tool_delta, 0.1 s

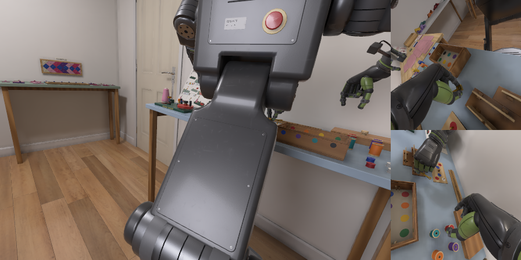R 583 41 656, 0 100 0, -11 0 99, 33, tips 16 14 124, 15 80 125, 6 44 74, -10 40 66, -21 40 59. L 363 142 792, 0 100 0, -28 0 96, 3, tips 15 -34 124, 17 -59 126, 7 -45 63, -10 -43 56, -22 -42 51. Base. Camera 1005, 3 28 96, 100 -9 0

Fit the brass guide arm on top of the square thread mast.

R501500500500500500501t500500500i500500500m500500500r500501499l500500500 L521537480500500478497t502484495i502515495m500500500r500501500l500500500 B500500500
